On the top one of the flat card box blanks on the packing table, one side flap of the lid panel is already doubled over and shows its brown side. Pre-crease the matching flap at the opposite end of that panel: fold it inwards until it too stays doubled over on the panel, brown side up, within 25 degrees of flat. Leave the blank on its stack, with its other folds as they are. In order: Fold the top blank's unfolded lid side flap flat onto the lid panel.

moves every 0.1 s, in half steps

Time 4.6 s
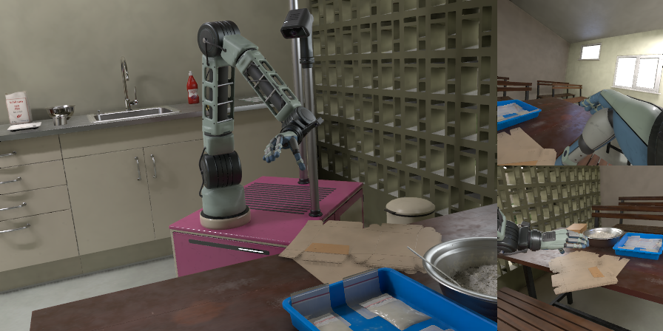C513 R519574563509568427431451446081t513490603i518589604m503590605r489590602l476588586e474488668

R565540492523478519500
R564538494521478519500
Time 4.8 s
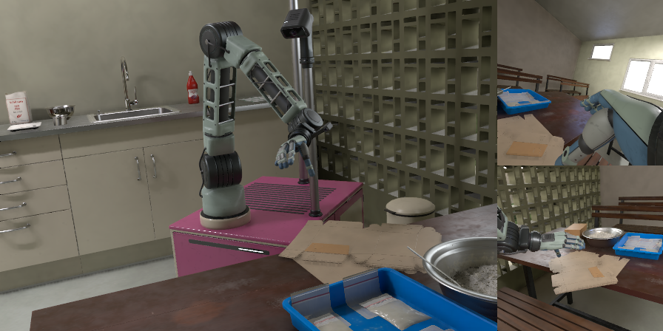C513 R526579562509574434440451437081t513490603i518589604m503590605r489590602l476588586e476489664

R564540494519478518500
R564540494519478518500
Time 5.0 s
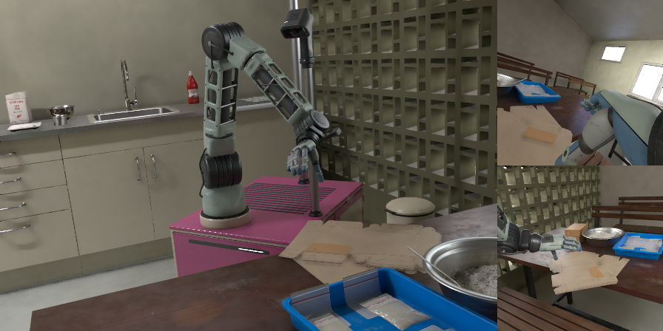C513 R533583562509579440448452429081t513490603i518589604m503590605r489590602l476588586e478491659

R564542494519476518500
R564542494519476518500
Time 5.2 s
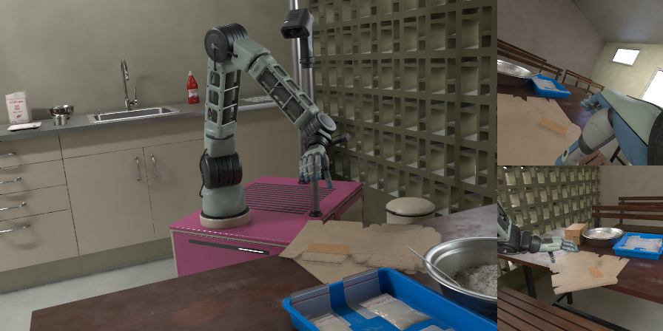C513 R540588561509584447458454421081t513490603i518589604m503590605r489590602l476588586e481492655

R564542494519476518500
R567542493519476518500
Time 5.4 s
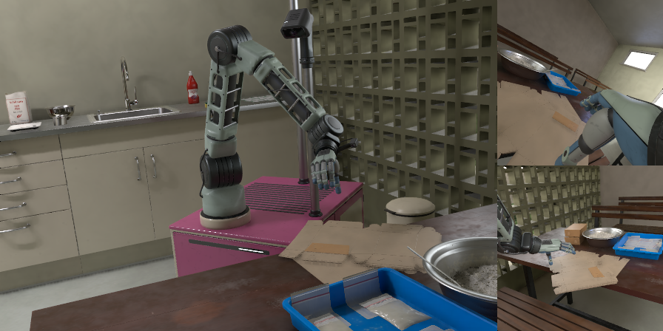C513 R548593561507589454469458415081t513490603i518589604m503590605r489590602l476588586e483495650

R567544493519474518500
R557536496515478516500
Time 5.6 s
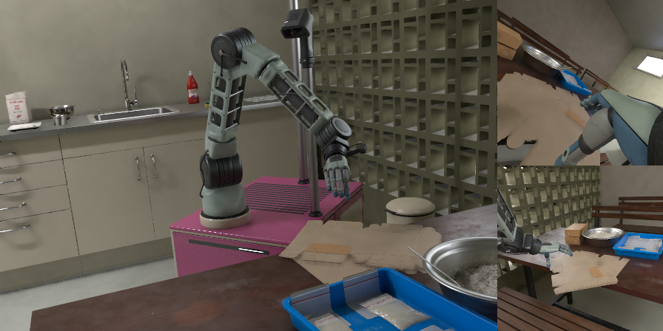C513 R555598560505592461480462410081t513490603i518589604m503590605r489590602l476588586e486497644

R544526497511484511500
R526516499507490505500
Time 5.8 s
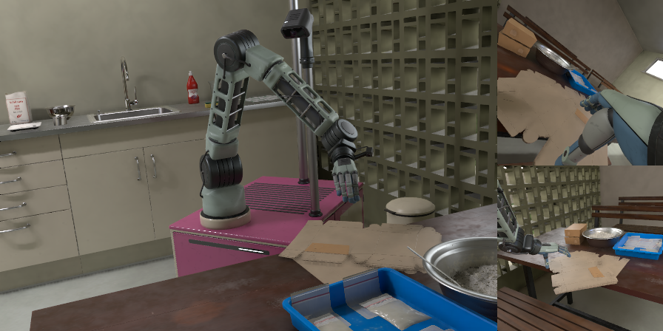C513 R559601560503593464486465407081t513490603i518589604m503590605r489590602l476588586e488499641

R510506502503496503500
hold
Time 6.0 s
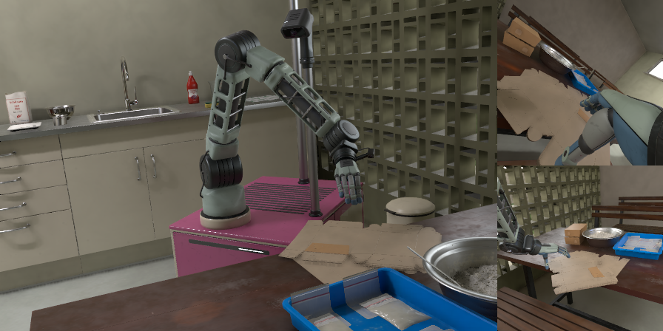C513 R559602560503594465487466407081t513490603i518589604m503590605r489590602l476588586e489500640

hold
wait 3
R499496502
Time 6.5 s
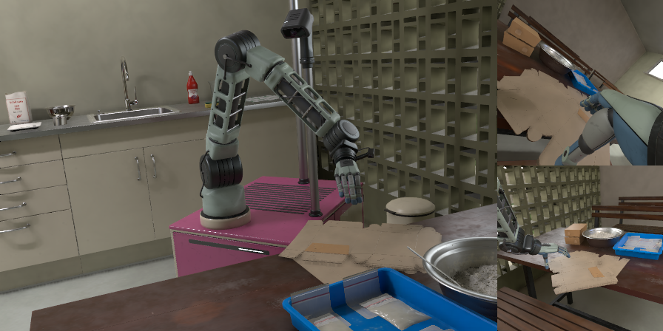C513 R559601560503594465487466407081t513490603i518589604m503590605r489590602l476588586e489500640

hold
R499496502
hold
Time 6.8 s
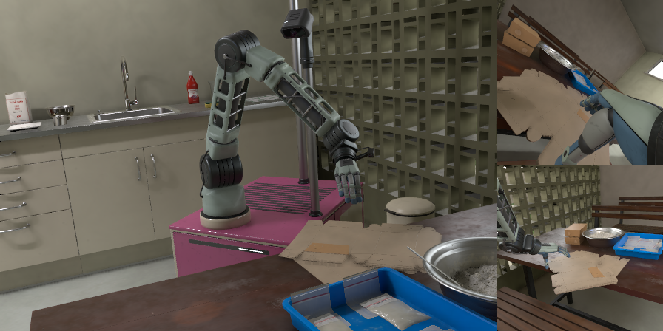C513 R559601560503594465487466407081t513490603i518589604m503590605r489590602l476588586e489500640

hold
R506514500509490499500
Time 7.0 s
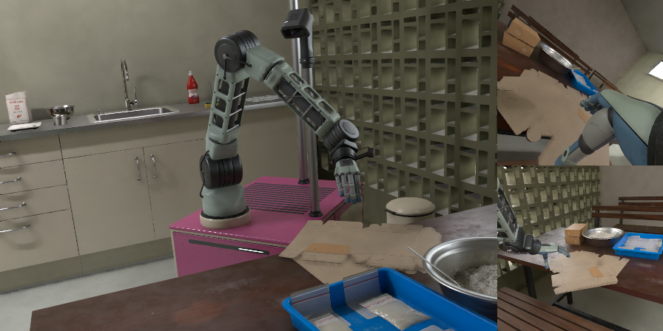C513 R560601560503594466488466407081t513490603i518589604m503590605r489590602l476588586e489500640

R513530499518480498500
R515538495522478500500
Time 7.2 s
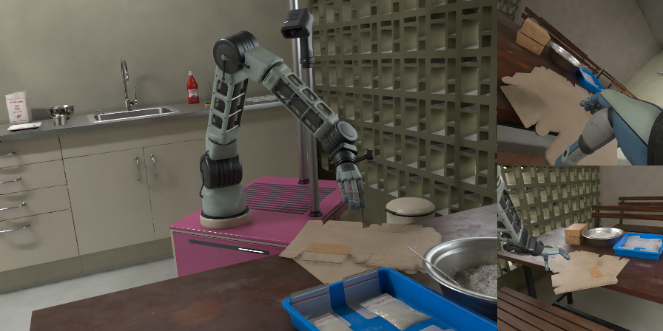C513 R561606559506596474495474404081t513490603i518589604m503590605r489590602l476588586e488500638

R514542497522480500500
R508548496517488500500
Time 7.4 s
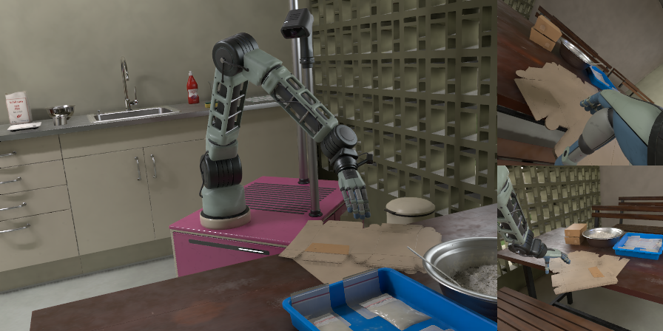C513 R562611559507598482502482402081t513490603i518589604m503590605r489590602l476588586e487502635

R503550497513496499500
R499538497511498500500
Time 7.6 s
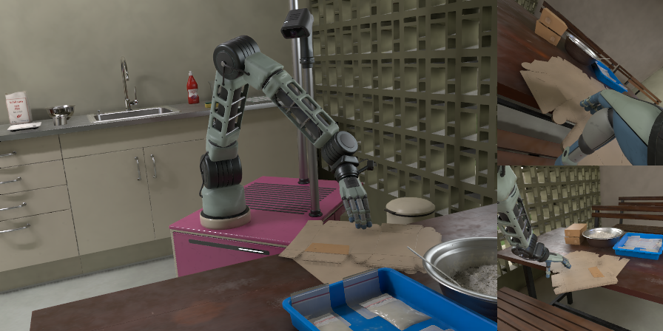C513 R563617559508599487503486401081t513490603i518589604m503590605r489590602l476588586e488504631

R499522497506500500500
R500508500
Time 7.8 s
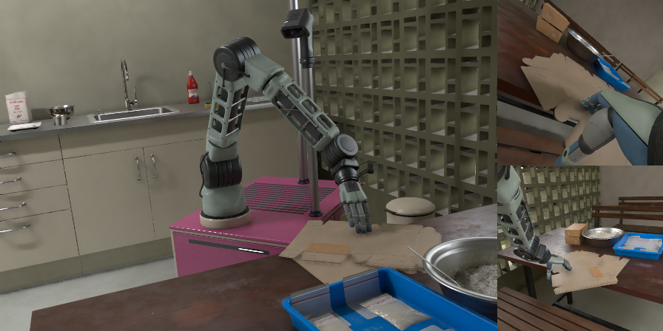C513 R563618558507599488503488401081t513490603i518589604m503590605r489590602l476588586e488505629

hold
hold
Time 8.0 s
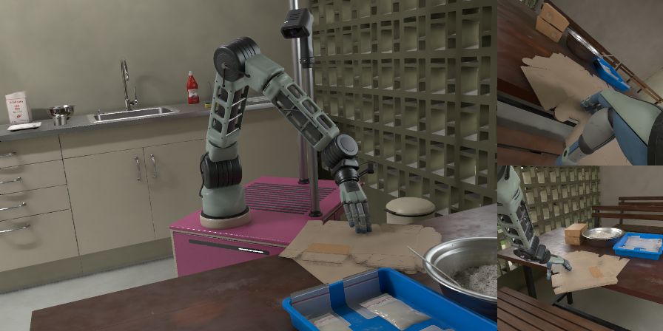C513 R563618558507599488503488401081t513490603i518589604m503590605r489590602l476588586e488505629

R499504502
R499506502
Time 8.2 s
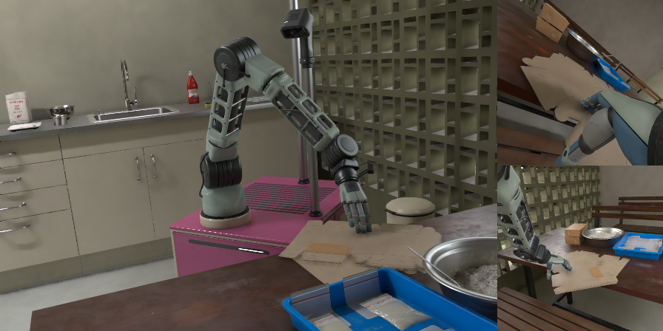C513 R563618558507599487503487401081t513490603i518589604m503590605r489590602l476588586e488505629

hold
Rm500499501
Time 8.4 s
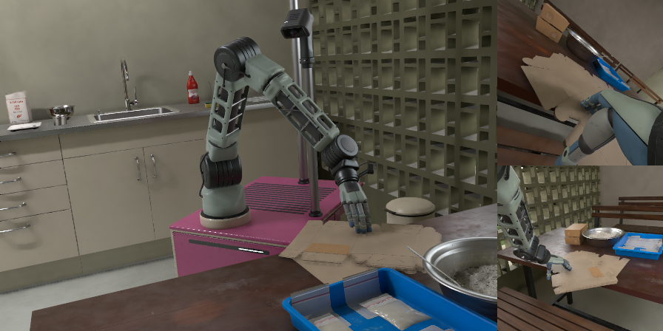C513 R563618558507599487503487401081t513490603i518589604m503590604r489590602l476588586e489505629

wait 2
Rt501499500
Rt501505502
Rt501507502
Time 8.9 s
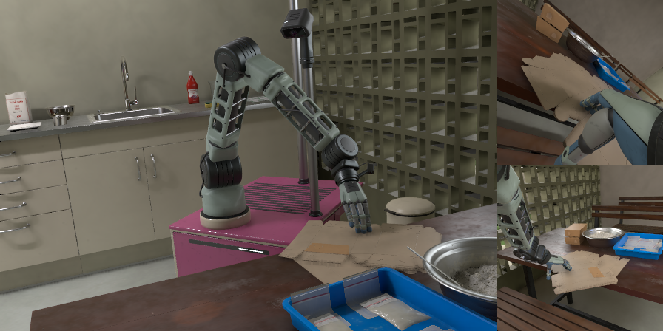C513 R563618558507599487503487401081t513490603i518589604m503590605r489590602l476588586e489505629

Rt500507502
Rt500508502
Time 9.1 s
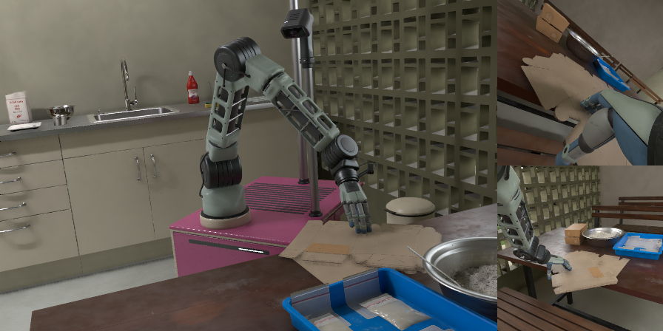C513 R563618558507599487503487401081t514495605i518589604m503590605r489590602l476588586e489505629

Rt500508502
Rt500508502
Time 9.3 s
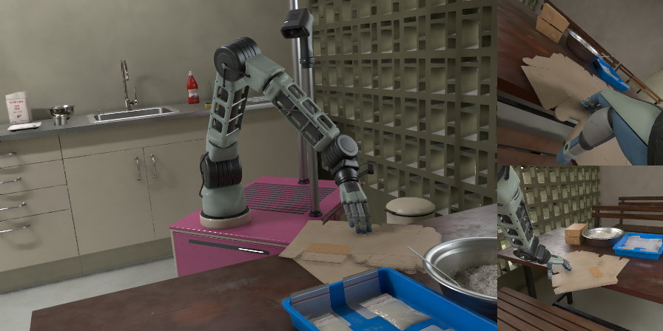C513 R563618558507599487503487401079t514498606i518589604m503591605r489590602l476588586e489505629

Rt500507501
hold
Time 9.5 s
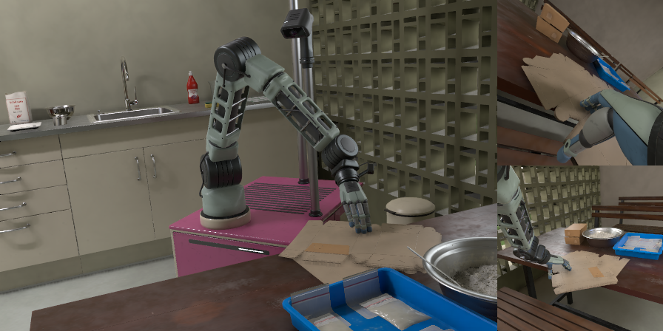C513 R563618559507599487503487401078t514499606i518589604m503591605r489590602l476588586e489505629

Rt499506501
Rm500499500
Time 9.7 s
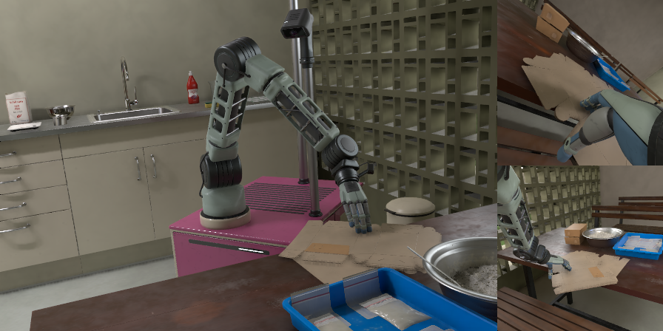C513 R563618559507599487503487401078t514500606i518589604m503591605r489590602l476588586e489505629

hold
R500504500504500500500t499505501
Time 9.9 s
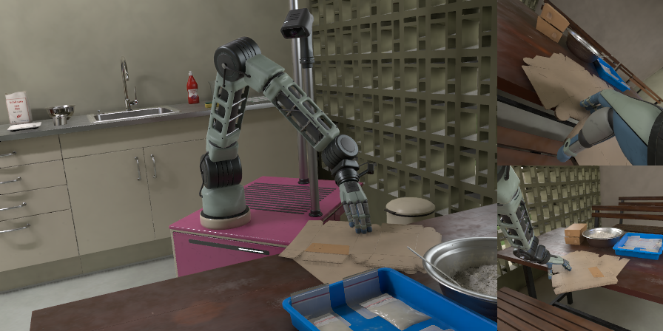C513 R563618559507599487503487401078t514500606i518589604m503592604r489590602l476588586e489506629

R500502500506500500500t498504501
R499500497509498499500m501498501
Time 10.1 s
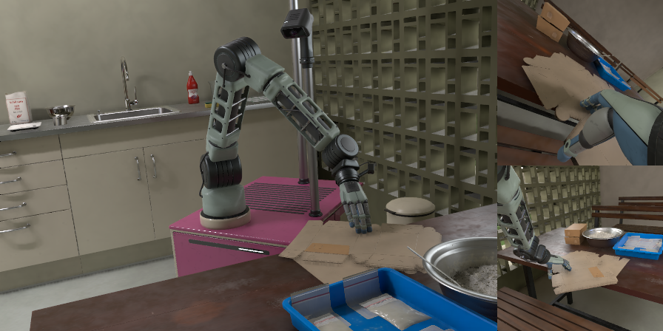C513 R563618559507599489503488401078t514500606i518589604m503592604r489590602l476588586e489506629

R499498497513500500500m501499501
R499498497515500501500t499504501m501500501
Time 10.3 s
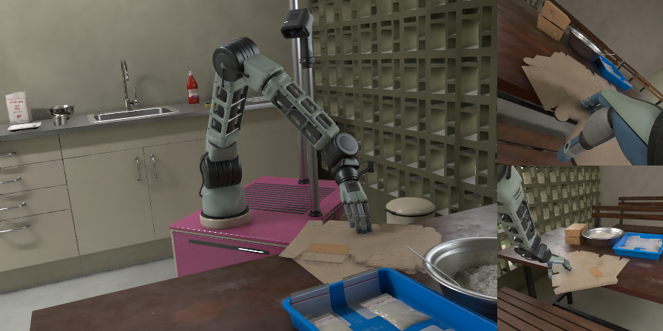C513 R563618559507599492503492400078t514500606i518589604m503592604r489590602l476588586e488506628

R499498497515500499500
R499496497517500500500e489504489
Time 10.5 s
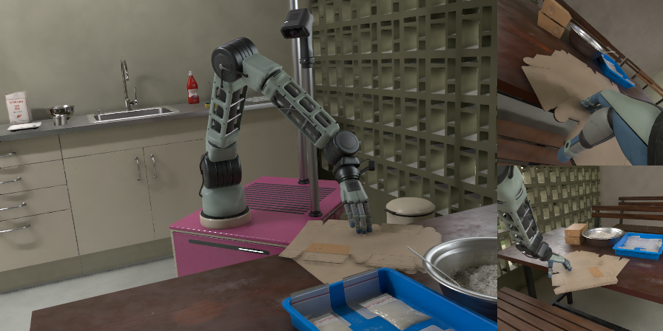C513 R563617558507600497503497400077t513500606i518589604m503591604r489590602l476588586e486506628

R499496497519500501500e488506487
R499496497519498501500t499502500
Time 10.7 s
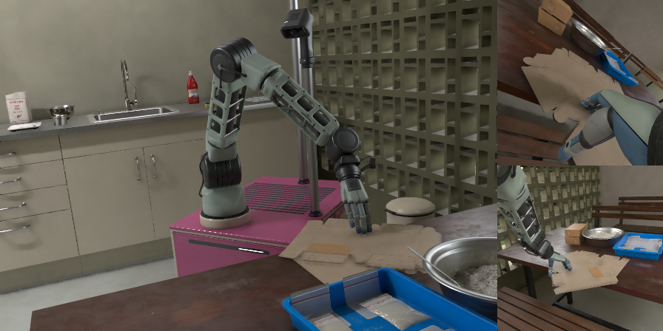C513 R563616558507600503502503400076t513501606i518589604m503592604r489590602l476588586e485506627

R499498497519498501500m501501500
R499498497520498499500
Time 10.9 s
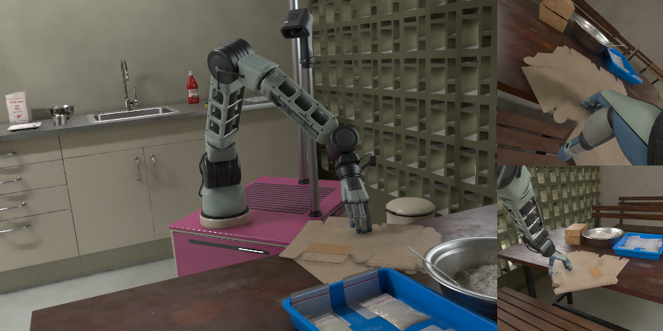C513 R563616558506599509503509400076t513502606i518589604m503591604r489590602l476588586e484507625

R499498497520498499500
R499498497517498500500
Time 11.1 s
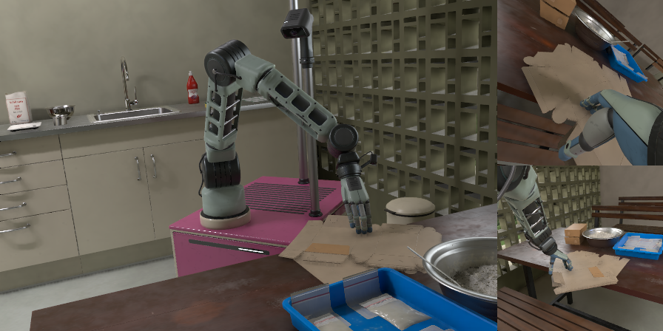C513 R563615558507599515504515401076t513502606i518589604m503591603r489590602l476588586e481508622

R498500499513500500500t501506501m500500501
R499502502
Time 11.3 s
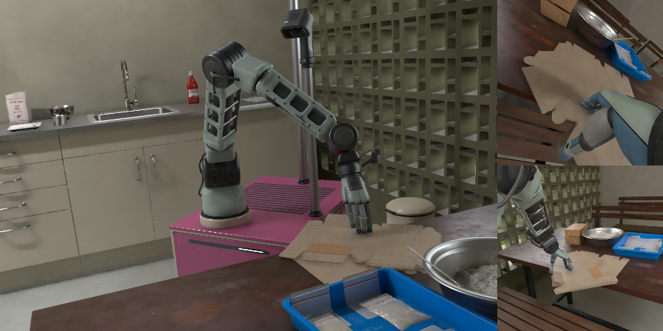C513 R563614558506598519504519402075t513503606i518589604m503591604r489590602l476588586e480509621

hold
Rt500504500
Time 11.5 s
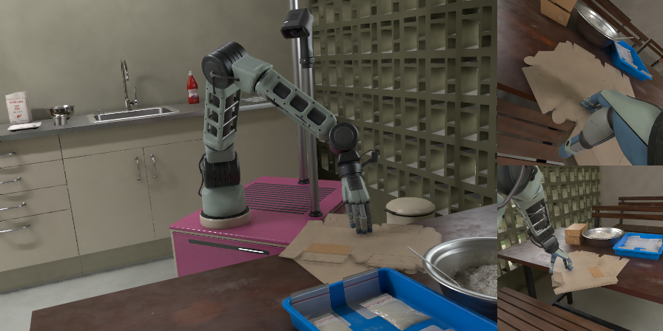C513 R563614558506598520504519402073t514505607i518589604m503592604r489590602l476588586e480509621

Rt499489498i500496501m501492502r500496500l500497502
R498504499508496501500i500488501m501484502r500488500l500491504
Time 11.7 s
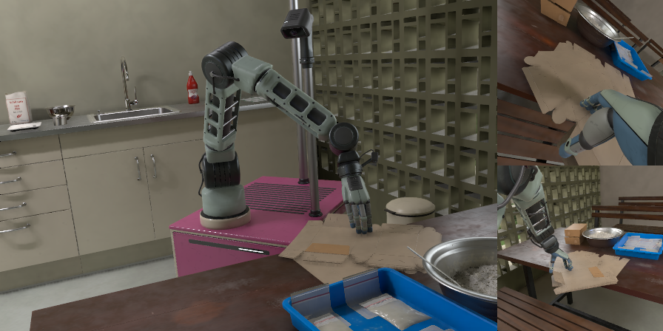C513 R563614558506598520504519402074t514503607i518588605m503591604r489589602l476587586e480509620

R498502495513492500500i500487501r500488500l500491504
R497502497513492500500i500489500m500485501r500489500l501492503
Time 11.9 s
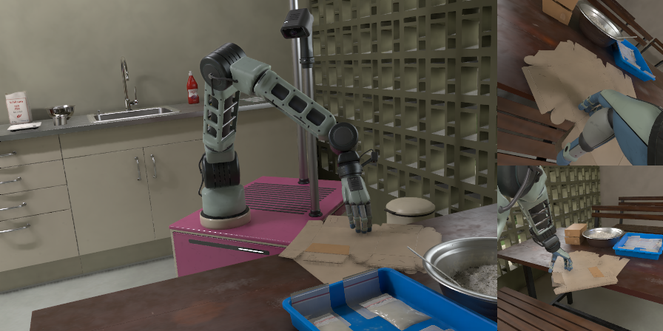C513 R562614557505597523506523403072t513495605i518578606m504582605r490580602l476580589e478510618

R497502497511492500500i500489500m500487501r500488500l501490502
R497502497508490501500i500490500m500488501r500488500l500490502
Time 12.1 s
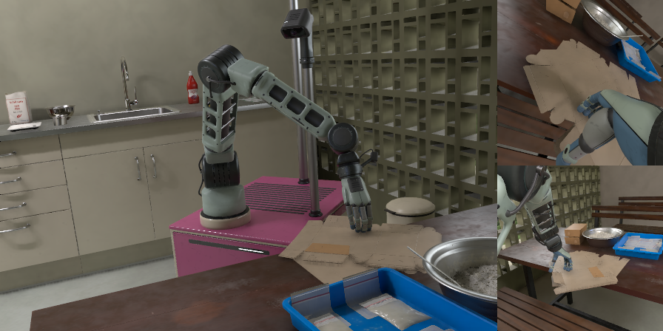C513 R562614556505596527509526404067t513494605i518572606m504575605r490574602l477576591e477512616

R496502494506490500500t500507501i500499500m500499500r500496500l500496501
R498500495506490500500t501523501i500494499m500498499r500498500l500497500
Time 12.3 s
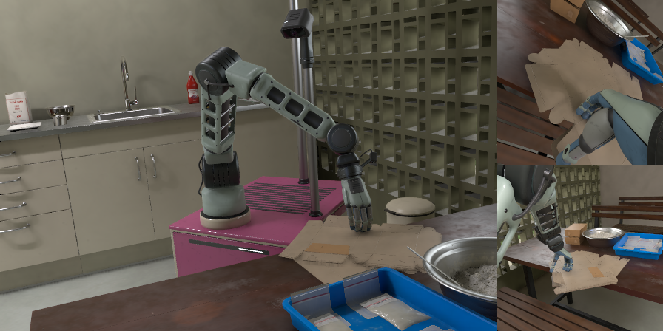C513 R562614555503596529513528405060t513495605i518567606m504568605r490567602l477570592e475513614

R498498495506488500500t501536498i500487498m500496499r500499500l500498500
R498500495506488502500t502534495i500485497m500494499r500497500l500497500
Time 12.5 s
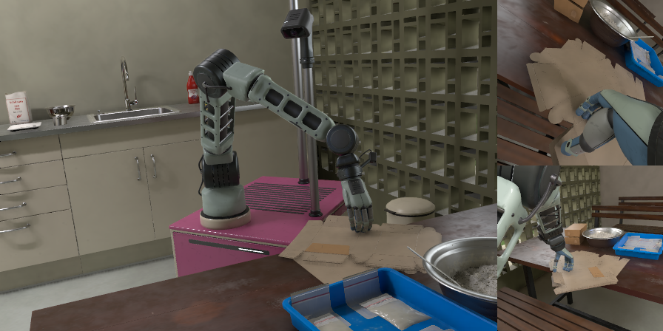C513 R562614555502595531517531406038t513514606i518562605m504568604r490567602l477569592e474515612

R495500496504488501500t502527491i499485496m500488498r500498500e492510488
R497498497504486500500t499488500i500508501m500500501e492510488
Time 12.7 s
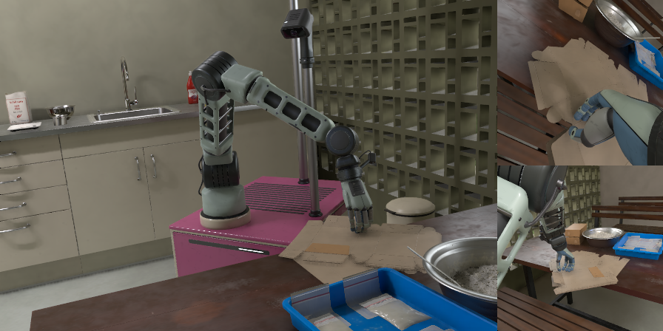C513 R561615554499594533521532408011t514534601i517552603m504562604r490565602l477568592e473516611

R498498495504486500500t498480503
R500498494504490501500
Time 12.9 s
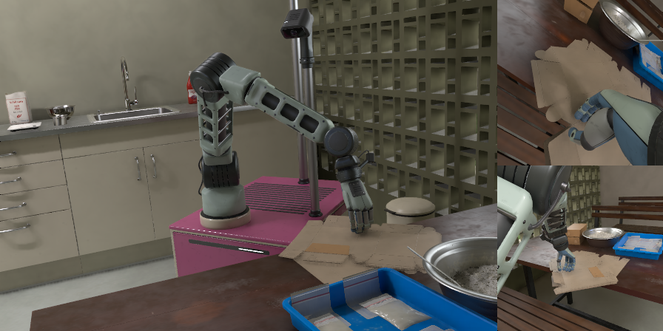C513 R561615554498594535526534410027t513522603i517560604m504563605r490565602l477567592e471517609

R502500494506496502500
R503500497
